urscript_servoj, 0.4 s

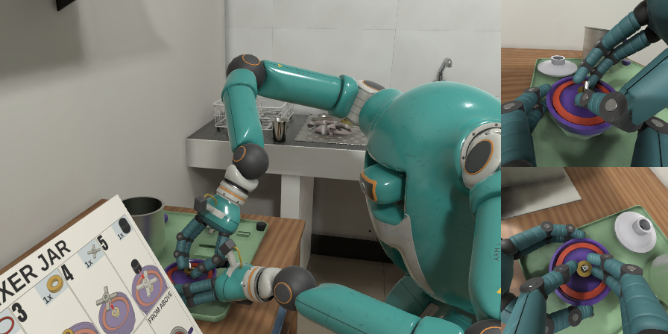R joints 127 37 -105 101 -119 53 -21, 578 52 57, 56 21 -80, 57 -80 20, 15, tips 0 -18 145, 12 11 145, -12 17 147. L joints 52 56 -42 111 -135 17 -72, 573 58 38, 61 -75 -26, -76 -64 7, 96, tips 0 58 146, 12 -56 147, -12 -54 147. Torso joints 406. Base. Camera 669 868 533, -24 -92 -32, -97 25 0
servoj([2.2244, 0.6480, -1.8362, 1.7655, -2.0839, 0.9193, -0.3669]) # right
rq_move(224) # right
set_thumb([0.000, -0.018, 0.145]) # right
set_index([0.012, 0.011, 0.145]) # right
set_middle([-0.012, 0.017, 0.147]) # right
servoj([0.9044, 0.9733, -0.7260, 1.9290, -2.3499, 0.2899, -1.2642]) # left
rq_move(62) # left
set_thumb([0.000, 0.058, 0.146]) # left
set_index([0.012, -0.056, 0.147]) # left
set_middle([-0.012, -0.054, 0.147]) # left
set_torso([0.406])
set_base([0.000, 0.000, 0.0000])

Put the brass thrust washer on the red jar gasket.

servoj([2.2141, 0.6428, -1.8381, 1.7618, -2.0971, 0.9176, -0.3604]) # right
rq_move(230) # right
set_index([0.012, 0.012, 0.145]) # right
set_middle([-0.012, 0.015, 0.147]) # right
servoj([0.9060, 0.9732, -0.7289, 1.9260, -2.3476, 0.2891, -1.2647]) # left
rq_move(91) # left
set_thumb([0.000, 0.032, 0.146]) # left
set_index([0.012, -0.033, 0.147]) # left
set_middle([-0.012, -0.034, 0.147]) # left
